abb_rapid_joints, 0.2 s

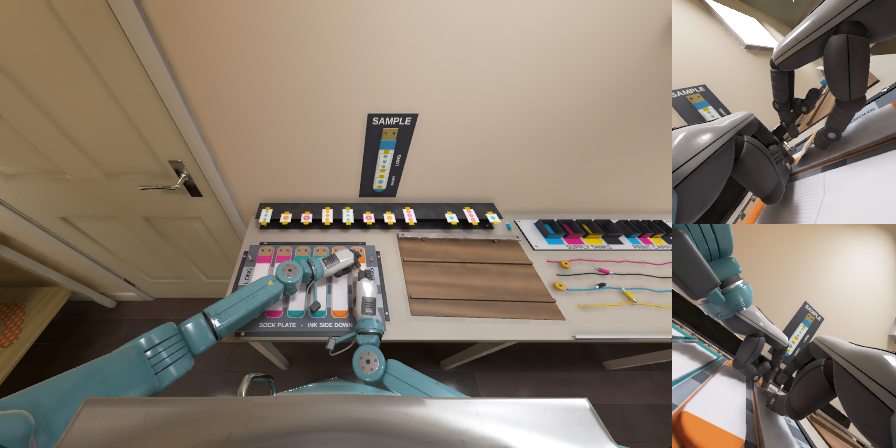R joints 3 16 -62 90 95 65 -70, 401 -69 38, 77 0 -64, 64 -13 76, 11, tips 15 26 124, 16 61 125, 6 44 74. L joints 27 15 -57 71 -66 15 91, 453 -61 17, 30 -52 -80, -40 69 -60, 0, tips 21 -44 80, 17 -51 126, 6 -43 74. Torso joints 424. Base. Head 0 50. Camera 110 1 627, 64 0 -77, 0 -100 0
T_ROB_R: MoveAbsJ [3.5,16.1,-62.3,89.8,95.1,65.5,-70.2], vmax, fine, tool0;
T_ROB_R: g_MoveTo 11.0;
T_ROB_R: Set_thumb [15.4,26.3,123.9];
T_ROB_R: Set_index [15.7,60.8,125.2];
T_ROB_R: Set_middle [6.1,43.9,73.6];
T_ROB_L: MoveAbsJ [26.7,14.9,-56.8,71.1,-66.5,14.6,91.4], vmax, fine, tool0;
T_ROB_L: g_MoveTo 0.0;
T_ROB_L: Set_thumb [21.4,-43.8,80.3];
T_ROB_L: Set_index [17.0,-51.1,125.6];
T_ROB_L: Set_middle [5.8,-43.4,74.2];
Set_torso [424.1];
Set_base [0.0,0.0,0.0];
Set_head [0.1,50.0];

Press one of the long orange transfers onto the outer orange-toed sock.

T_ROB_R: MoveAbsJ [3.4,16.3,-62.2,90.3,95.3,65.4,-70.6], vmax, fine, tool0;
T_ROB_R: g_MoveTo 7.7;
T_ROB_R: Set_thumb [15.4,30.3,123.9];
T_ROB_R: Set_index [15.6,61.2,126.1];
T_ROB_R: Set_middle [6.0,44.1,73.7];
T_ROB_L: MoveAbsJ [26.6,14.4,-56.6,69.7,-66.5,15.0,90.8], vmax, fine, tool0;
T_ROB_L: Set_thumb [21.9,-44.3,80.6];
T_ROB_L: Set_index [18.0,-42.1,122.6];
T_ROB_L: Set_middle [5.8,-43.4,74.1];
Set_head [0.0,49.9];
